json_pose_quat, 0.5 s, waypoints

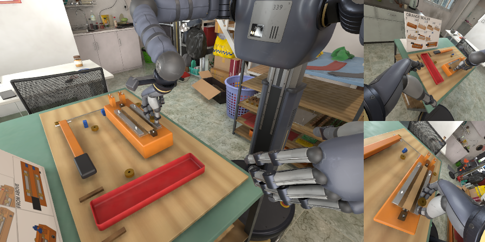R 497 -132 99, 0 0 -100, -4 -100 0, 29, tips 16 25 125, 24 69 125, 6 68 126, -10 40 66, -22 39 59. L 517 297 255, -36 -74 -57, -93 31 18, 96, tips 15 12 123, 21 -106 124, 4 -106 125, -13 -107 122, -28 -104 102. Base. Camera 766 371 441, -51 -67 -54, -78 63 -3
{"right": {"position": [0.497, -0.132, 0.099], "rotation": [0.001, 1.000, -0.019, -0.002], "gripper": 0.029, "thumb": [0.016, 0.025, 0.125], "index": [0.024, 0.069, 0.125], "middle": [0.006, 0.068, 0.126], "ring": [-0.010, 0.040, 0.066], "little": [-0.022, 0.039, 0.059]}, "left": {"position": [0.517, 0.297, 0.255], "rotation": [0.419, 0.552, -0.692, 0.202], "gripper": 0.096, "thumb": [0.015, 0.012, 0.123], "index": [0.021, -0.106, 0.124], "middle": [0.004, -0.106, 0.125], "ring": [-0.013, -0.107, 0.122], "little": [-0.028, -0.104, 0.102]}, "base": [0.000, 0.000, 0.000]}

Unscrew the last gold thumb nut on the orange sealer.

{"right": {"position": [0.497, -0.132, 0.100], "rotation": [0.001, 1.000, -0.006, -0.002], "gripper": 0.017, "thumb": [0.015, 0.030, 0.125], "index": [0.024, 0.062, 0.125], "middle": [0.006, 0.061, 0.126], "little": [-0.022, 0.039, 0.060]}}
